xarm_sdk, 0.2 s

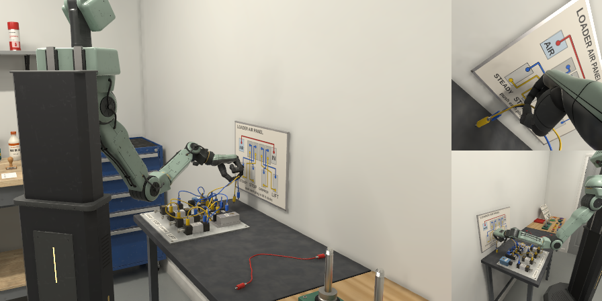R 723 -342 135, 2 -56 -82, 62 -64 45, 0, tips 22 47 129, 25 62 131, 8 54 76, -13 52 68. Base. Camera -1187 -768 651, 95 24 -19, 25 -97 0
arm.set_servo_cartesian([723.0, -341.9, 135.2, 151.2, 19.7, 33.3])
arm.set_gripper_position(0)
arm.move_thumb(21.9, 46.7, 129.2)
arm.move_index(25.1, 62.2, 131.2)
arm.move_middle(8.3, 53.6, 76.1)
arm.move_ring(-13.3, 51.6, 67.9)
base.move(0.0, 0.0, 0.0)

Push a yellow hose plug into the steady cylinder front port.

arm.set_servo_cartesian([726.6, -345.6, 129.3, 150.2, 19.7, 33.1])
arm.set_gripper_position(1)
arm.move_thumb(24.2, 61.0, 120.9)
arm.move_index(28.4, 47.6, 121.3)
arm.move_middle(8.3, 53.1, 76.8)
arm.move_ring(-13.3, 51.1, 67.8)
base.move(0.1, 0.0, 0.0)
